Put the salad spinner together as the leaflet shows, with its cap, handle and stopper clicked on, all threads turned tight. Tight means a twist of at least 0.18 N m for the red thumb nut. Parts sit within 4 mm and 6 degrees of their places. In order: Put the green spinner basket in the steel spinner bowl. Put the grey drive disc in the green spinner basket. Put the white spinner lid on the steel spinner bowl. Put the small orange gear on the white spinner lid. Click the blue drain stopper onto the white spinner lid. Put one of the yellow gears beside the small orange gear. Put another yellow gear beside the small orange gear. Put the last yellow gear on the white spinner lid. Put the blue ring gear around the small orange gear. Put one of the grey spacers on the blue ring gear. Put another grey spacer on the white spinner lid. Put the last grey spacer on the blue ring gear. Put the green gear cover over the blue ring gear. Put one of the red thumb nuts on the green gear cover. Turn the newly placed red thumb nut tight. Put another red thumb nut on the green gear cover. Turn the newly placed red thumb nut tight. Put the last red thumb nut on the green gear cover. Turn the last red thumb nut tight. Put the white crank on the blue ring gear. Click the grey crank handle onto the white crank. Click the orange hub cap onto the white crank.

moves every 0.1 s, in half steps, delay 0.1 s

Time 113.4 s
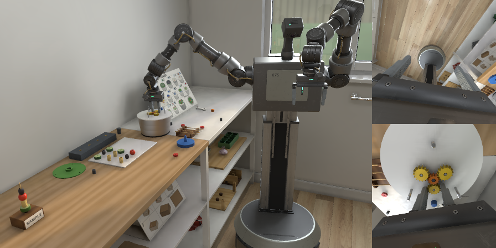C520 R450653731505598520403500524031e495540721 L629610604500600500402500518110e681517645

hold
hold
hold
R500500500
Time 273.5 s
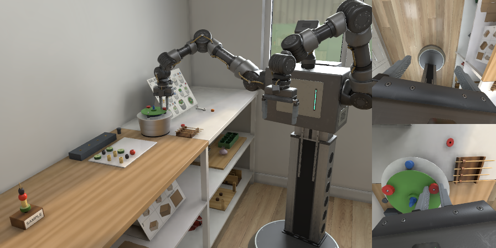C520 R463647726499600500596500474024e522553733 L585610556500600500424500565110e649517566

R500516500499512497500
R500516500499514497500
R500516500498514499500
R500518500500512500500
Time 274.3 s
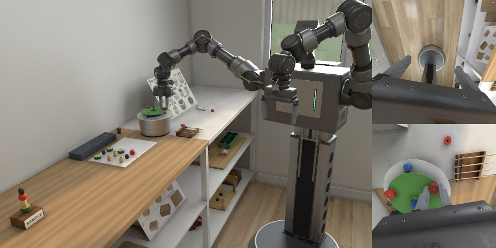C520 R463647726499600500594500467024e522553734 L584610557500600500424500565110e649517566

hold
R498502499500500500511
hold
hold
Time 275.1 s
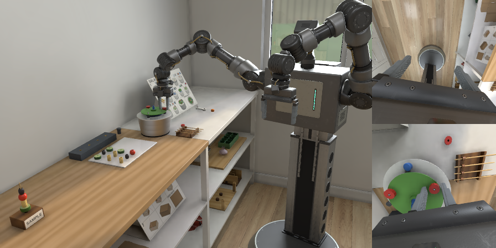C520 R462647726499600500594500467035e522553733 L584610557500600500424500565110e649517566

R502466501
R502438501500504500500
R507424503500508500503
R531438518500514500500
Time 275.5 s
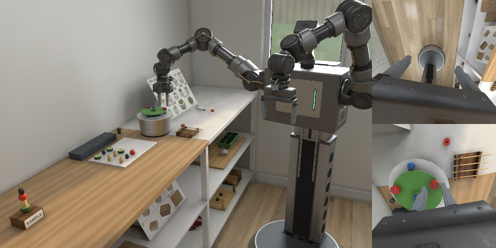C520 R463638726500600500594500465035e524548732 L584610557500600500424500565110e649517566

R558472537500520500504
R574518550501524498500
R573550552498524499500
R562578543499524497500
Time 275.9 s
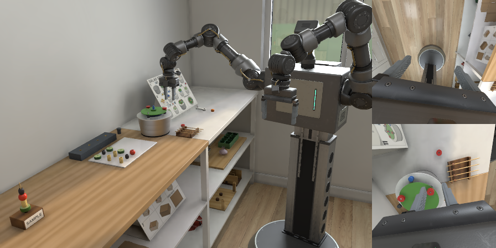C520 R475638735499600500587500452039e535547742 L584610557500600500424500565110e649517566

R551590533501524498500
R544596528501524498500
R543596528500524500500
R540592524500522500500
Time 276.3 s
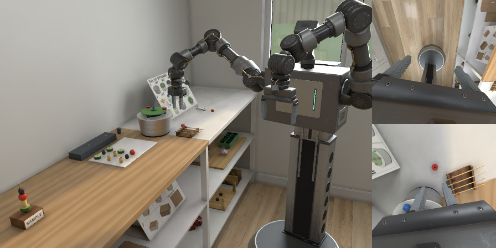C520 R484656741500600499578499438039e539556751 L584611556500600500424500565110e649517566

R534586522502520501500
R520570513500514500500
R508550506500508500500
R502526501500504500500
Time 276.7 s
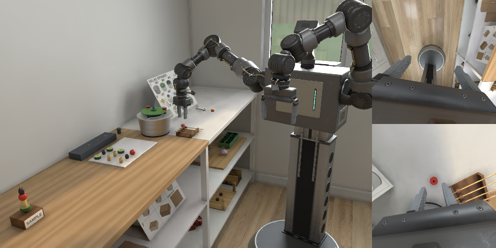C520 R488670744500600499572500430039e538564755 L584610557500600500424500565110e649517566

hold
hold
hold
R500504500500492500500
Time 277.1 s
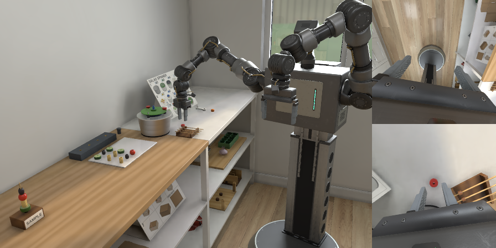C520 R489672744500600500571500430039e538564755 L584610557500600500424500565110e649517566

R498514499500484500500
R498524499500474500500
R498532499500470500500
R498540499500478500500
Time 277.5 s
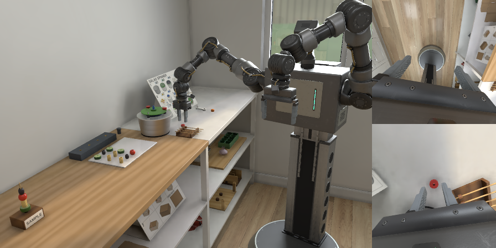C520 R488676744500600500581500441039e536566754 L584610557500600500424500565110e649517566

R500542500502490501500
R500528500
hold
R500500500500500500500
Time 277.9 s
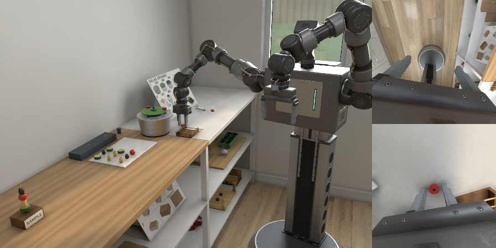C520 R488681744500600500583500445039e533569754 L584610557500600500424500565110e649517566

R503498499500500500461
hold
R500500500
hold
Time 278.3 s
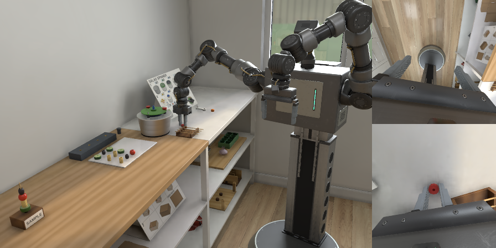C520 R488681744500600500583500445024e533569754 L584610557500600500424500565110e649517566

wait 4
R500502500
hold
hold
R500484500
R500462500
R500430500500496500500
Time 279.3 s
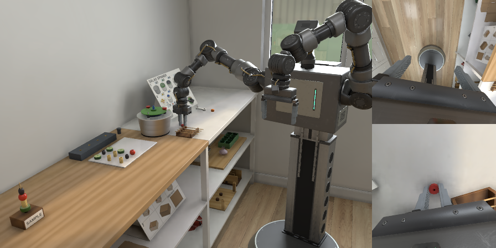C520 R488680744500600500583500445023e534567754 L584611557500600500424500565110e649517566

R499412497500490500500
R495412496500478500500
R489424491500468500500
R481434487498460499500
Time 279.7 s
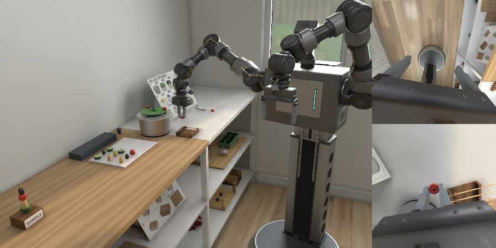C520 R488664743500600500588500453023e539558752 L584610557500600500424500565110e649517566

R476438485498458499500
R474440484500458500500
R475440482500458500500
R476438481500458500500
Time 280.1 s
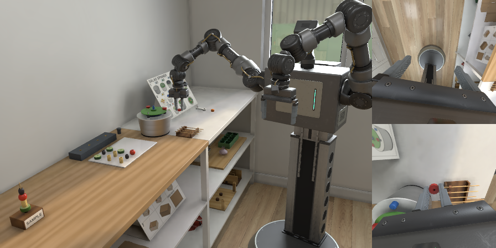C520 R483652740500600500598500480023e538551747 L584610557500600500424500565110e649517566

R474440480500458500500
R470442478500458500500e488462458
R467446477500458500500e483464455
R461452474500458500500e479470454
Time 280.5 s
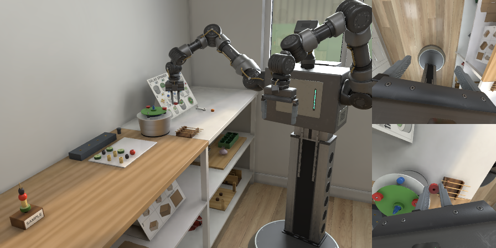C520 R478640736500600500600500508023e536544739 L584610557500600500424500565110e649517566

R456456470500458500500
R454470466500460500500
R448482464499460502500
R444492462499458502500
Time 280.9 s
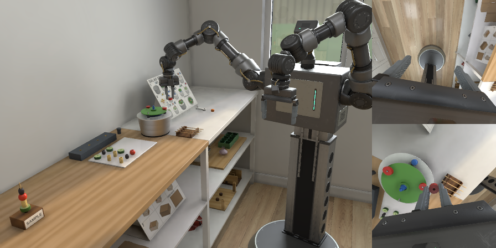C520 R469633730500600500594500535023e530540730 L584610557500600500424500565110e649517566

R444498462500458500500
R444500462500458500500
R444500462500458500500
R443500460499458502500
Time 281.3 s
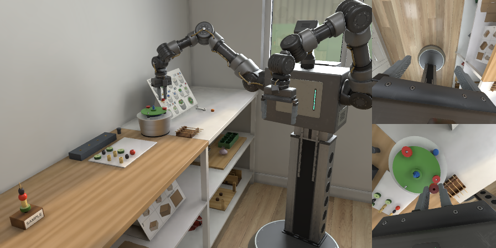C520 R458632723500600500580500560023e521542720 L584610557500600500424500565110e649517566

R443502460499458502500
R444506462499458502500
R446512463500458500500
R451522467500460500500
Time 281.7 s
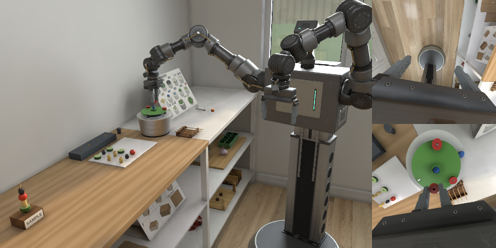C520 R447633715500600500559500580023e513546709 L584610557500600500424500565110e649517566

R456532470500464500500
R471540481499476502500
R486542492
R498528499
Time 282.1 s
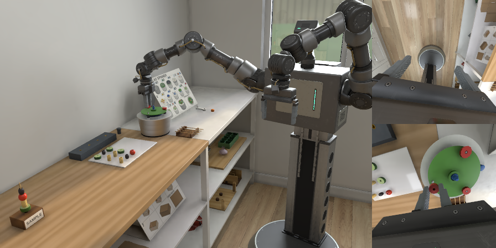C520 R440640710500600500541500591023e507552704 L584611556500600500424500565110e649517566

R502512501
hold
R501500498
hold
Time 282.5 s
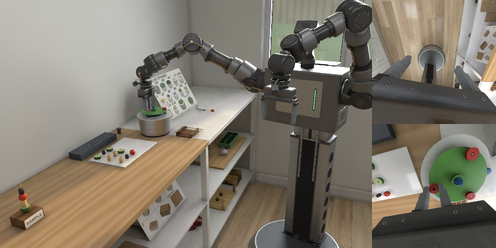C520 R440642710500600500541500591023e507553705 L584610557500600500424500565110e649517566

hold
hold
R502500501
R503504499
R501508498
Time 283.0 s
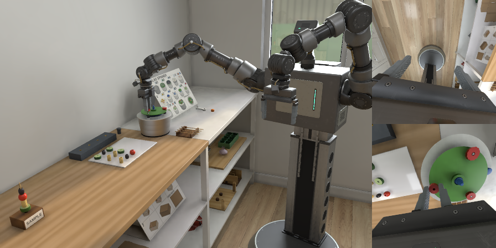C520 R440643710500600500541500591023e507553705 L584610557500600500424500565110e649517566

R501512498
R500512500
R500512500
R500512500
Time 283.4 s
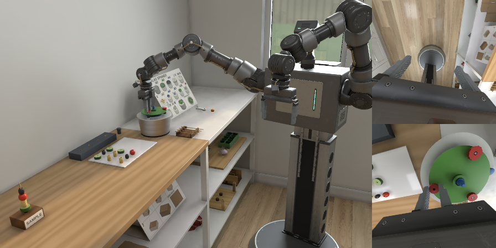C520 R440645710500600500541500591023e506554705 L584610557500600500424500565110e649517566

R500510500
R502510501
R500500500
hold
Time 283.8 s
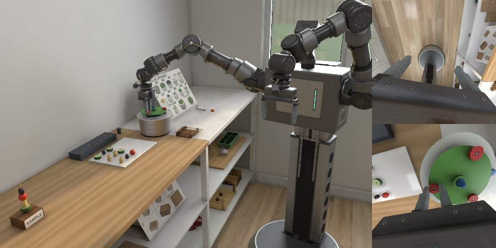C520 R440645710499600500541500591024e506554705 L585610557500600500424500565110e649517566

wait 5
R501502498
hold
R501504498
R503504499
hold
R502504501
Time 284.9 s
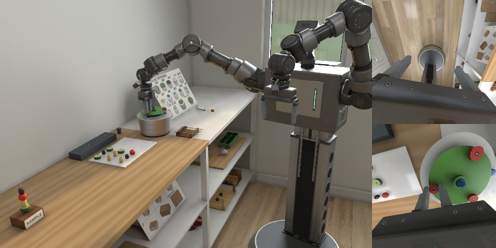C520 R440645710499600500541500591023e506554705 L584610557500600500424500565110e649517566

hold
R501504503
R499504502
hold
R498504499
R501504498
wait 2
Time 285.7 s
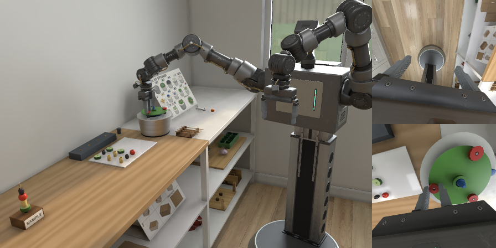C520 R440645710499600500541500591023e506554705 L584610557500600500424500565110e649517566

R502504501
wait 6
R500498500
R500490500
R500484500
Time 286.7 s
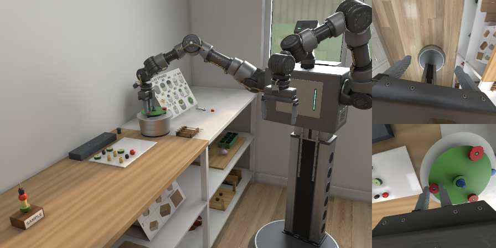C520 R440645710500600500541500591023e506554705 L584611557500600500424500565110e649517566

R502478501
R503482499
R503488499
R501496498501500498500
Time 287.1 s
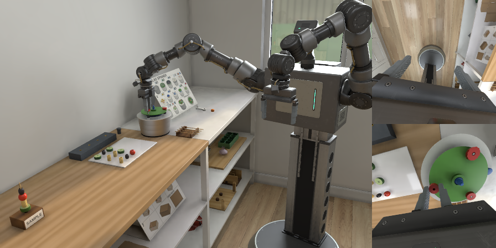C520 R440642710499600500541500591023e507552705 L584610557500600500424500565110e649517566

hold
R499502502
hold
hold
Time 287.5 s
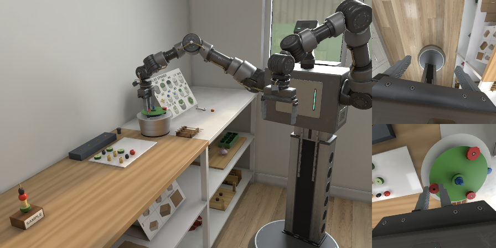C520 R440642710500600500541500591023e507553705 L584610557500600500424500565110e649517566

hold
hold
R501498498
hold
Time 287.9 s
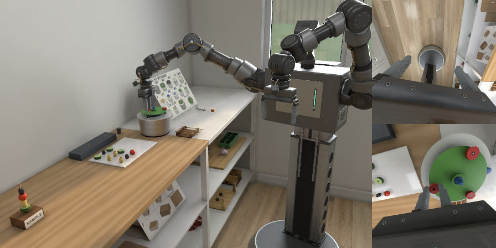C520 R440642710500600500541500591023e507553705 L584610557500600500424500565110e649517566

hold
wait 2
R502502501
R502506501
R502510501
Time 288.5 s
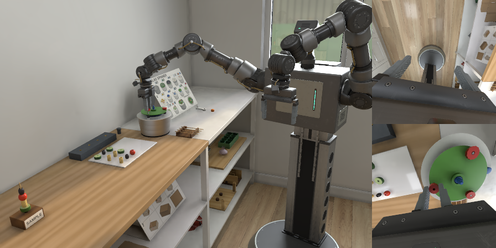C520 R440642710500600500541500591023e507553705 L584610557500600500424500565110e649517566

R500512500
R500512500
R501512498
R503514499
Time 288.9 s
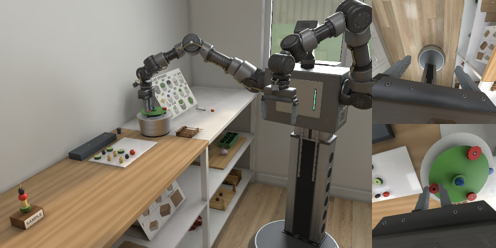C520 R440645710500600500541500591024e506554705 L584610557500600500424500565110e649517566

R501510498
R500500500
hold
hold
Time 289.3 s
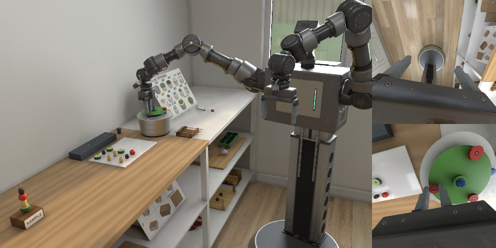C520 R440645710500600500541500591023e506554705 L584610557500600500424500565110e649517566

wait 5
R500502500
hold
R501504498
R503504499
hold
R502504501
R501504503
hold
R499504502
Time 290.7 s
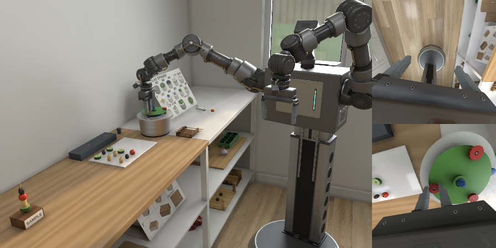C520 R440645710500600500541500591023e506554705 L584611557500600500424500565110e649517566

hold
R498504499
R501504498
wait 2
R502504501
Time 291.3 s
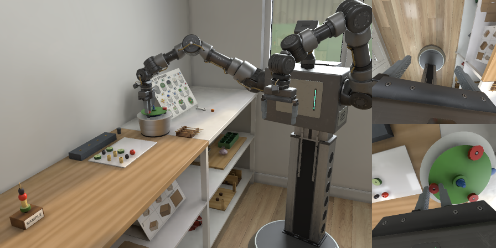C520 R440645710500600500541500591023e506554705 L584610557500600500424500565110e649517566

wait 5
R500496500
R500490500
R500482500
R502478501
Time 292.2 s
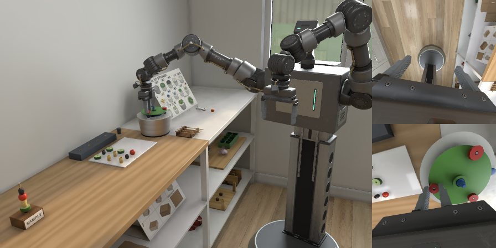C520 R440645710500600499541501591023e507554706 L584611557500600500424500565110e649517566

R503480499
R503488499
hold
hold
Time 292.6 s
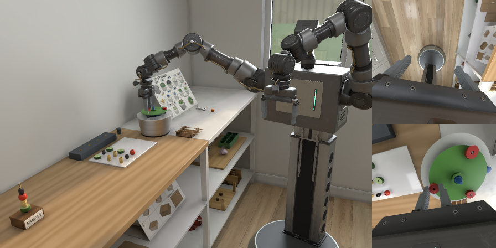C520 R441642710500600500541500591023e507552705 L584610556500600500424500565110e649517566

hold
hold
hold
hold
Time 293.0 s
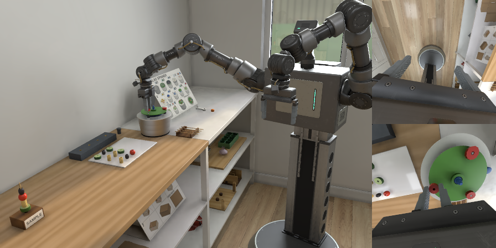C520 R440642710500600500541500591023e507552705 L584610557500600500424500565110e649517566

R501504498
R500508500
R500512500
R500512500
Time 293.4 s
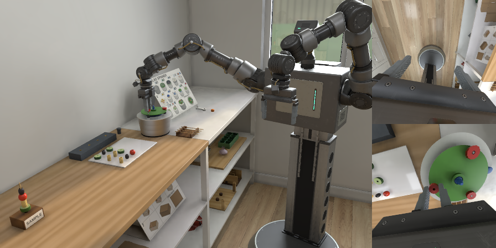C520 R440643710500600500541500591023e507553705 L584610557500600500424500565110e649517566

R503512499
R503512499
R500510500
R500508500
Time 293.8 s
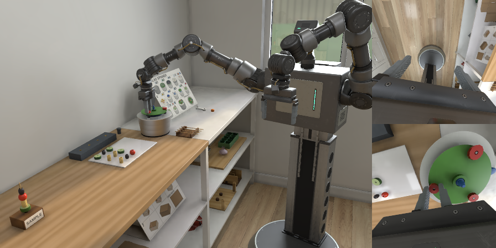C520 R441645710500600500541500591024e506554705 L584610557500600500424500565110e649517566

hold
hold
R500502500
hold
hold
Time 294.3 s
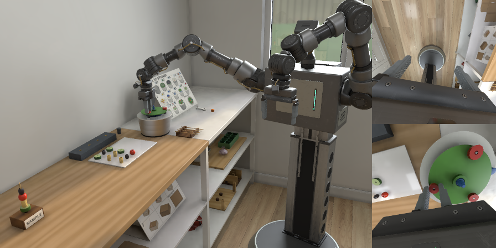C520 R441645710500600500541500591023e506554705 L584610557500600500424500565110e649517566

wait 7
R501504498
R502504501
hold
R501504503
R499504502
hold
R497502501
R498504499
hold
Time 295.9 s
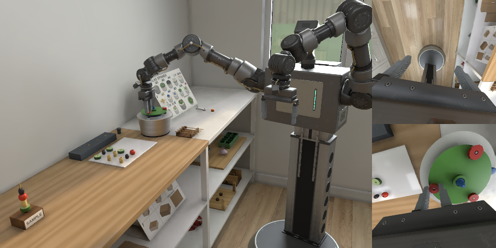C520 R440645710500600500541500591023e506554705 L584610557500600500424500565110e649517566

R501504498
hold
R502504501
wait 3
R500504500
hold
hold
R500504500500542500500
R500504500500586500500
